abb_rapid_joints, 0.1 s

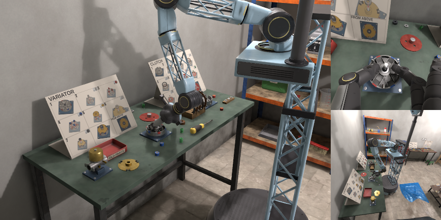R joints -18 73 23 127 47 -75 83, 546 218 62, 70 -20 -68, -23 -97 5, 31, tips 0 -29 176, 30 121 161, 0 26 178, -30 123 158. Torso joints 739. Camera -128 1570 832, 38 -82 -42, -91 -42 0
MoveAbsJ [-18.4,72.7,22.8,127.2,46.8,-75.3,82.9], vmax, fine, tool0;
g_MoveTo 31.3;
Set_thumb [0.0,-28.6,175.6];
Set_index [30.3,120.8,160.6];
Set_middle [0.0,26.0,178.3];
Set_ring [-30.3,123.4,158.1];
Set_torso [738.9];

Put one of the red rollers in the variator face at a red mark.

MoveAbsJ [-18.4,72.7,22.8,127.3,46.8,-75.2,82.9], vmax, fine, tool0;
g_MoveTo 30.9;
Set_thumb [0.0,-28.3,175.5];
Set_index [30.3,124.7,157.5];
Set_middle [0.0,25.7,177.6];
Set_ring [-30.3,124.7,156.8];
